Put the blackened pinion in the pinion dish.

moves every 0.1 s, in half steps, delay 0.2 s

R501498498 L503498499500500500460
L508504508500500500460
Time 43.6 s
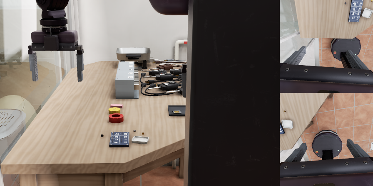C517 R546582512500600500600500495110e585543432 L444565496500600500600500495110e405468440

L517512522500502500460
R503500499 L527522544500504500500
L540536565500504500460e532502589
L545544573502504501460e546510597
L547550574502504501462
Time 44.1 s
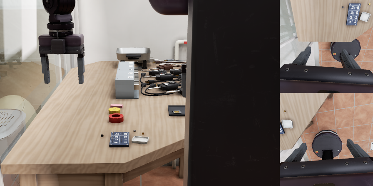C517 R546582512500600500600500495110e585542432 L449571506500600499600500492070e410468454

L544554571502504501500
R502498494 L542560565500504500500
L537558557
L529550545503504499500
L518538529
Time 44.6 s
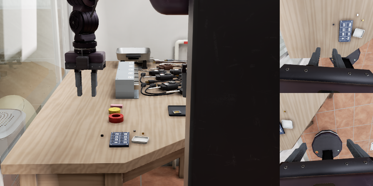C517 R546582512500600500600500495110e585543432 L461587525500600499599500489032e426474476

L511526515502502501500
L507514505502502501500
hold
L501498498
L503498499500500500500
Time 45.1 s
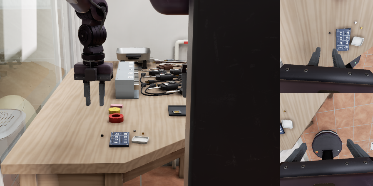C517 R546582512500600500600500495110e585543432 L464594530500600500599500487032e432478481

L503498499
hold
hold
L502496496
L502494494
hold
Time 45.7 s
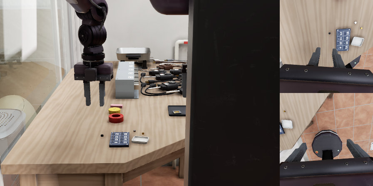C517 R546582512500600500600500495110e585543432 L464594530500600500599500487032e432478481

hold
L503502499500500500488
L506516507
L511536515e539522527
L516562524
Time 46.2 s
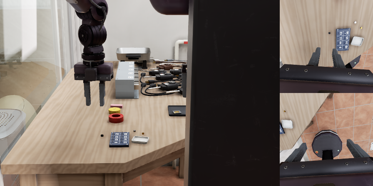C517 R546582512500600500600500495110e585543432 L464595531500600500599500487032e433479481

L517582527
L514574519
L507556509
L504538502
L502522496
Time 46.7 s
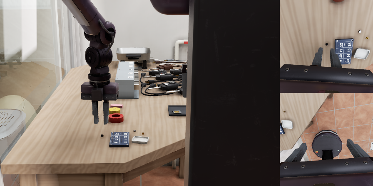C517 R546582513500600500600500495110e585543432 L467614537500600499599500487020e447492487

L503508499
L501502498
hold
hold
L502508496
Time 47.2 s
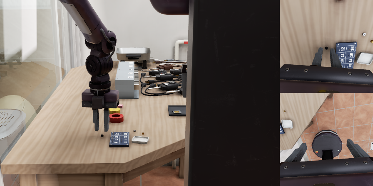C517 R546582512500600500600500495110e585543432 L467618537500600500599500487020e449495487

L502518496
L503518497
L503512499
L501506498
L502504496
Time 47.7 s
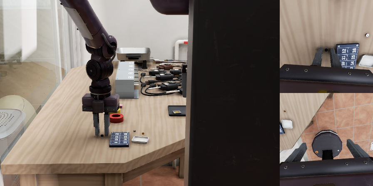C517 R546582512500600500600500495110e585543432 L467622537500600500599500487020e451498487

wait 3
L501496498500500500480
hold
L501498498
hold
hold
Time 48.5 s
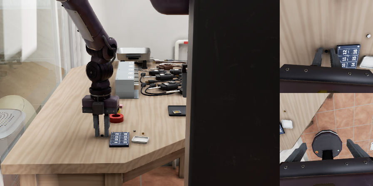C517 R546582512500600500600500495110e585543432 L467623537500600500599500487020e452499486

hold
hold
hold
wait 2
L502484496
L504472495
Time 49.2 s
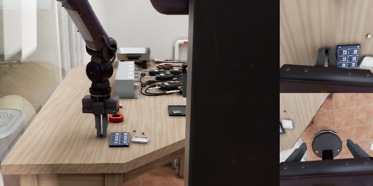C517 R546582512500600500600500495110e585543432 L467623537500600500599500487008e452499486

L519462491500502500500e492470510
L539456484e492468510
L568462477499502502500e503480508
L587476467499502502500e522494514
L597492465500504500500
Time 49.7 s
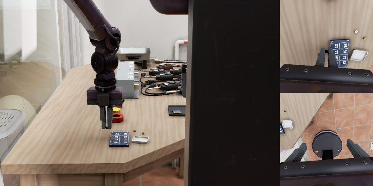C517 R546582512500600500600500495110e585543432 L476614534500600500599500485008e448492488

L591504469
L570512473500502500500
L550516480500502500500
L528518490500502500500
L513516495
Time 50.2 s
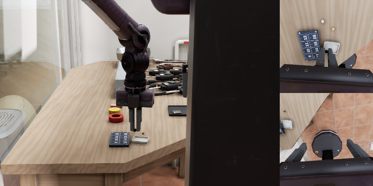C517 R546582512500600500600500495110e585542432 L497615527499600500599500483008e456495490

L503508497
L502500496
hold
hold
L501508498
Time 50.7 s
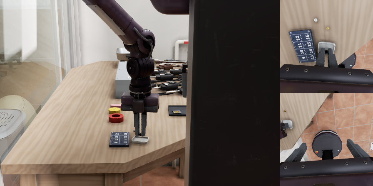C517 R546582512500600500600500495110e585542432 L499618526500600500598500482008e458497490

L501516498500502500500
L502516496
L501510498
L501506498
L501504498
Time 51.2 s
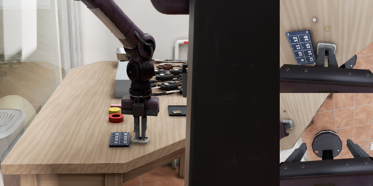C517 R546582512500600500600500495110e585542432 L499621526500600499598500482008e460499489

hold
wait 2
L501498498500500500510
L501498498500500500507
hold
hold
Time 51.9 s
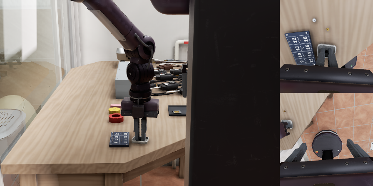C517 R546582512500600500600500495110e585542432 L499622526500600499598500482013e461500489

L502494496
L500484496e498488506
L499464497e488474508
L502442496e477464508
L500426489e467454506
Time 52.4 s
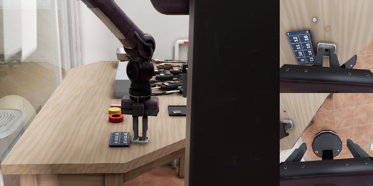C517 R546582512500600500600500495110e585543432 L499618526500600500598500481015e459496490

L500422480
L499434478
L499454478
L501474483
hold
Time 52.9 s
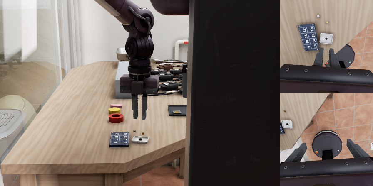C517 R546582512500600500600500495110e585543432 L498600522500600500598500482015e449486490

hold
hold
hold
hold
hold
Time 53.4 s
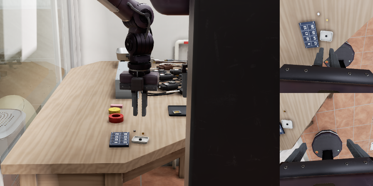C517 R546582512500600500600500495110e585543432 L498599521500600499598500482015e448485490

hold
hold
hold
hold
hold
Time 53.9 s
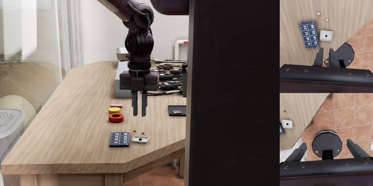C517 R546582512500600500600500495110e585543432 L498599521500600499598500482015e448485490

hold
hold
hold
hold
hold
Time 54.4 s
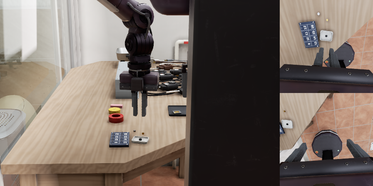C517 R546582512500600500600500495110e585543432 L498599521500600499598500482015e448485490

done
